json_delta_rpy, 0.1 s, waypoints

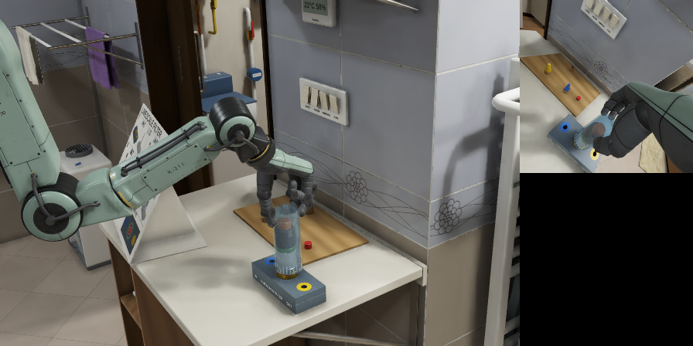R 567 -91 186, 1 0 -100, 98 18 1, 48, tips 20 21 149, 31 88 150, 8 89 149, -13 52 67. Base. Camera 6 -1056 753, 43 81 -39, 87 -49 -7

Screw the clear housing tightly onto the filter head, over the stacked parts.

{"arm": {"position": {"x": -2.7, "y": -0.8, "z": 4.0}, "rotation": {"roll": 0.0, "pitch": 0.1, "yaw": -0.9}, "grip": 0.29, "thumb": {"thumb_x": 0.8, "thumb_y": 17.8, "thumb_z": -2.8}, "index": {"index_x": -0.9, "index_y": -8.0, "index_z": -0.9}, "middle": {"middle_x": -0.4, "middle_y": -10.0, "middle_z": -2.4}, "ring": {"ring_x": 0.0, "ring_y": 0.1, "ring_z": 0.0}}, "base": {"forward": 0.8, "left": 0.0, "turn_left": 0.0}}
